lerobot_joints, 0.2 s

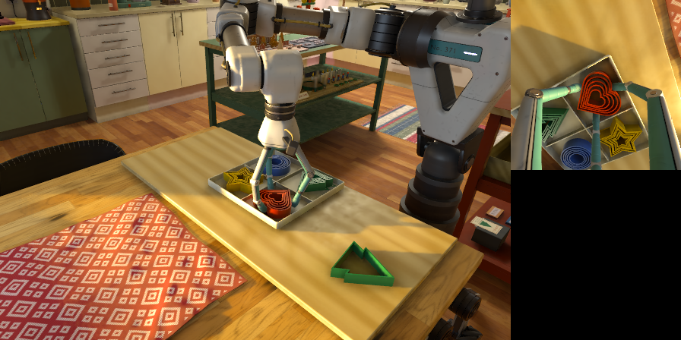R joints 110 44 -105 108 -86 80 -65, 500 -119 33, 0 1 -100, 62 -79 -1, 66, tips 0 -39 199, 35 20 199, -34 20 199. Torso joints 216. Base. Camera 946 400 503, -52 -70 -50, -80 59 1
{"j1.pos": 109.9, "j2.pos": 43.7, "j3.pos": -105.1, "j4.pos": 108.1, "j5.pos": -85.7, "j6.pos": 79.8, "j7.pos": -64.9, "grip.pos": 38, "thumb_x.pos": 0.0, "thumb_y.pos": -38.6, "thumb_z.pos": 199.2, "index_x.pos": 34.8, "index_y.pos": 20.4, "index_z.pos": 199.4, "middle_x.pos": -34.0, "middle_y.pos": 20.2, "middle_z.pos": 199.1, "t1.pos": 216.1, "forward.pos": 0.0, "left.pos": 0.0, "turn_left.pos": 0.0}

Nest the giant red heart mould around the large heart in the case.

{"j1.pos": 110.1, "j2.pos": 43.7, "j3.pos": -105.0, "j4.pos": 108.1, "j5.pos": -85.5, "j6.pos": 80.0, "j7.pos": -65.0, "grip.pos": 42, "thumb_x.pos": 0.0, "thumb_y.pos": -43.6, "thumb_z.pos": 199.2, "index_x.pos": 38.8, "index_y.pos": 22.4, "index_z.pos": 199.3, "middle_x.pos": -38.5, "middle_y.pos": 22.2, "middle_z.pos": 199.1, "t1.pos": 216.1, "forward.pos": 0.0, "left.pos": 0.0, "turn_left.pos": 0.0}
